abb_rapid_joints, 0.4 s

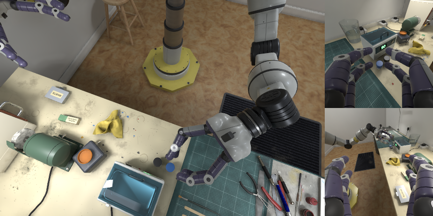R joints 36 37 0 99 -75 90 -130, 715 -324 275, 18 93 -33, 97 -22 -8, 202, tips 29 -117 235, 29 116 235, -29 116 235, -29 -116 235. L joints 39 23 -12 86 -116 64 -123, 980 265 119, 63 -65 -42, -71 -70 0, 42, tips 29 34 235, 29 -34 234, -29 -34 234, -29 34 234. Torso joints 504. Camera 1024 222 682, -36 -12 -92, -29 96 -1
T_ROB_R: MoveAbsJ [35.6,37.0,-0.4,99.4,-75.0,89.7,-129.5], vmax, fine, tool0;
T_ROB_R: g_MoveTo 201.7;
T_ROB_R: Set_thumb [29.5,-116.6,234.6];
T_ROB_R: Set_index [29.5,116.4,234.7];
T_ROB_R: Set_middle [-29.5,116.4,234.7];
T_ROB_R: Set_ring [-29.5,-116.4,234.7];
T_ROB_L: MoveAbsJ [39.1,22.7,-12.0,85.8,-115.8,64.2,-123.1], vmax, fine, tool0;
T_ROB_L: g_MoveTo 42.5;
T_ROB_L: Set_thumb [29.5,34.1,234.7];
T_ROB_L: Set_index [29.5,-33.9,234.4];
T_ROB_L: Set_middle [-29.5,-34.0,234.4];
T_ROB_L: Set_ring [-29.5,33.9,234.3];
Set_torso [504.3];

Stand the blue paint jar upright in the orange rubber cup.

T_ROB_L: MoveAbsJ [38.7,21.7,-12.9,84.0,-116.2,62.3,-124.4], vmax, fine, tool0;
T_ROB_L: g_MoveTo 42.6;
T_ROB_L: Set_thumb [29.5,34.6,235.0];
T_ROB_L: Set_index [29.5,-34.4,234.5];
T_ROB_L: Set_middle [-29.5,-34.4,234.5];
T_ROB_L: Set_ring [-29.5,34.0,234.5];
